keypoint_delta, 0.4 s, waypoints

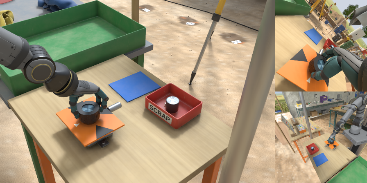R -125 544 616, -1 100 0, 83 0 55, 48, tips 13 10 105, 19 70 105, 3 71 105. Base. Camera 616, 0 61 79, 100 -1 0

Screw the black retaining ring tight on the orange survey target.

R499499503507501520497500475t502517498i498487499m501492499 B500500500
